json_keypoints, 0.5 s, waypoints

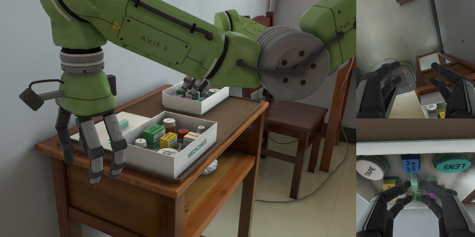R 549 -262 50, 44 0 -90, 0 100 0, 17, tips 18 -17 147, 18 16 147, -18 16 147, -18 -16 147. L 389 402 130, 0 0 -100, 94 -34 0, 64, tips 18 40 147, 18 -40 147, -18 -40 146, -18 40 146. Base. Camera 30 767 405, 45 -81 -37, -87 -49 2
{"right": {"points": [496.7, -261.7, 157.5, 549.0, -280.6, 49.6, 549.2, -243.3, 49.6], "thumb": [18.4, -16.8, 146.9], "index": [18.4, 16.4, 146.7], "middle": [-18.4, 16.2, 146.7], "ring": [-18.4, -16.3, 146.7]}, "left": {"points": [389.5, 402.0, 249.8, 428.9, 387.6, 129.8, 350.0, 415.8, 129.7], "thumb": [18.4, 39.8, 146.7], "index": [18.4, -40.0, 146.8], "middle": [-18.4, -39.6, 146.1], "ring": [-18.4, 39.8, 146.2]}, "base": [0.0, 0.0, 0.000]}

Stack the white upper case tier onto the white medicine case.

{"right": {"points": [496.7, -261.7, 157.8, 549.1, -275.3, 49.9, 549.2, -248.5, 49.9], "thumb": [18.4, -14.3, 146.3], "index": [18.4, 9.2, 146.8], "middle": [-18.4, 9.0, 146.7], "ring": [-18.4, -9.1, 146.8]}, "left": {"points": [389.7, 402.1, 249.7, 429.1, 387.7, 129.7, 350.2, 415.8, 129.6], "thumb": [18.4, 40.3, 146.7], "middle": [-18.4, -39.9, 146.1], "ring": [-18.4, 40.2, 146.2]}}
